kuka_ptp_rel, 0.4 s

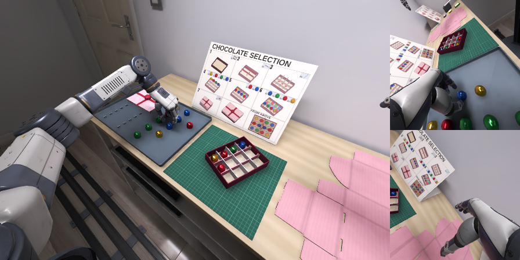R joints 112 72 -77 117 -95 91 -136, 476 -319 272, 0 0 -100, 100 0 0, 96, tips 15 -12 123, 21 106 124, 4 106 125, -13 107 122, -28 104 102. L joints 70 45 -60 71 107 -90 -74, 586 261 44, 0 1 -100, 12 99 1, 19, tips 15 -24 124, 15 -71 125, 6 -43 74, -10 -40 66, -21 -39 59. Torso joints 569. Base. Head 15 44. Camera 129 22 482, 69 19 -70, 26 -96 0

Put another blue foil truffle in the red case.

L: PTP_REL {A1 -1.41, A2 -0.15, A3 -0.04, A4 -0.24, A5 -0.53, A6 1.06, A7 -0.95}
L: GRIP(18.9)
